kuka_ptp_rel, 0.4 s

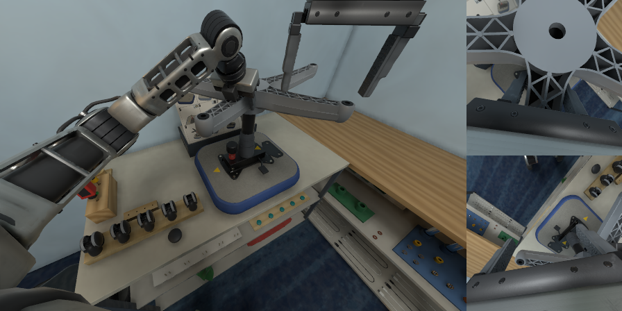R joints 134 25 -103 89 -50 98 -117, 397 -84 525, 0 0 -100, 0 100 0, 110. L joints 75 19 -53 89 51 -96 -143, 578 67 397, 52 -14 -84, -27 -96 -1, 59. Torso joints 476. Base. Head 10 44. Camera 123 14 613, 71 13 -69, 17 -98 0

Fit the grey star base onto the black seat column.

L: PTP_REL {A1 -1.13, A2 0.38, A3 -0.52, A4 0.49, A5 -0.63, A6 0.97, A7 0.24}
L: GRIP(48.9)
